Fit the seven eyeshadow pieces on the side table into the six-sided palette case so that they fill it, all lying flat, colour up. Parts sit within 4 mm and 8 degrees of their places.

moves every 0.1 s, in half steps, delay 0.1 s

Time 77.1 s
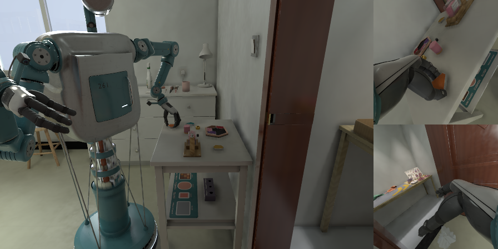C520 R430539373581553526534494406096t515488623i521606624m504606625e358576417 L475618573501600500408501540037t515483624i524431626m506431625e475510615

L512464519498504478500
L521458523496504471500
L537458520495504466500
L555464514494504464500
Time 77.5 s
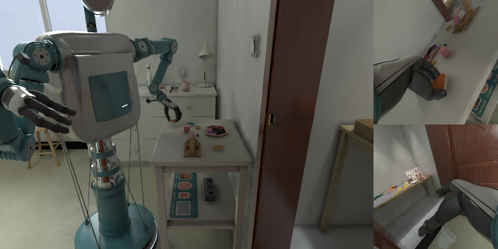C520 R430539373581553526534494406096t515488623i521606624m504606625e358576417 L480610576518598497411517543037t515483624i524431626m506431625e473505616

L577474500496502464500
L594484488498504470500
L601492473501506479500
L602496461502510488500
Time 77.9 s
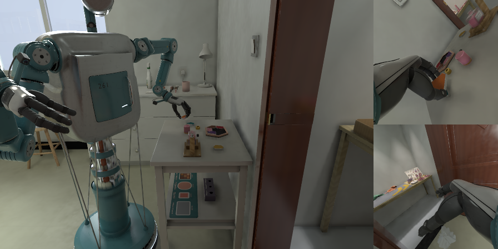C520 R430539373581553526534494406096t515488623i521606624m504606625e358577417 L497605576539592494419538545037t515483625i524431626m506431625e473505616

L598496449503514497500
L593496443505518504500
L588492434505520508500
L586488429506524513500
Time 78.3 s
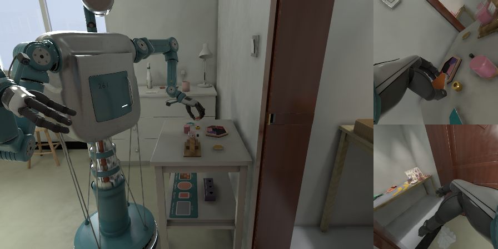C520 R430539373581553526534494406096t515488623i521606624m504606625e358576417 L520604563538592492425536556037t515483625i524431626m506431625e475506615

L583486426507526515500
L576486428508526518500t500485497i499508498
L553490443507520515500
L532494465504514512500
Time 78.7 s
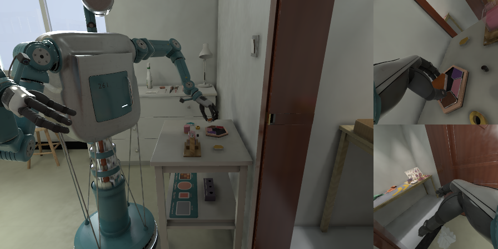C520 R430539373581553526534494406096t515488623i521606624m504606625e358576417 L534602549526596492433524570037t515483624i524431625m506431625e479510613

L519500477503508510500
L518502479504508508500
L520502480504508508500
L520502480504508508500
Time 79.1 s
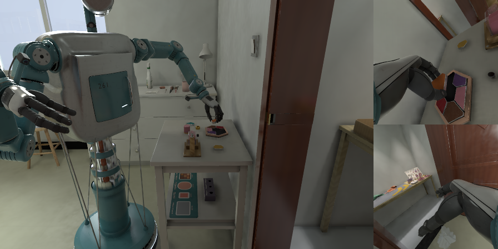C520 R430539373581553526534494406096t515488623i521606624m504606625e358576417 L538602545520598492436519574037t514483624i524431625m506431625e481512611

L518506481504506508500
L516516480505508510500
L516524480506508513500
L514526480506508513500
